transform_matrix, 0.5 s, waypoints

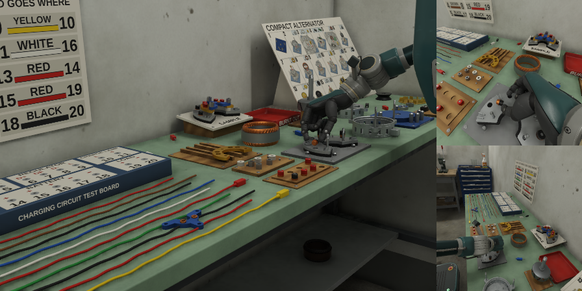R 510 -281 32, -10 57 -82, 98 18 0, 13, tips 15 27 124, 15 66 125, 6 44 74, -10 40 66, -21 39 59. Base. Camera -178 815 368, 66 -71 -27, -74 -67 -4
matrix: -0.143 0.984 -0.105 0.510 0.805 0.177 0.567 -0.281 0.576 -0.004 -0.817 0.032; gripper: 0.013; thumb: 0.015 0.027 0.124; index: 0.015 0.066 0.125; middle: 0.006 0.044 0.074; ring: -0.010 0.040 0.066; little: -0.021 0.039 0.059
base: 0.000 0.000 0.000

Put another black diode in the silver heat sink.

matrix: -0.160 0.980 -0.118 0.509 0.801 0.198 0.564 -0.286 0.576 -0.004 -0.817 0.007; gripper: 0.000; thumb: 0.015 0.030 0.124; index: 0.015 0.063 0.125; little: -0.021 0.039 0.060
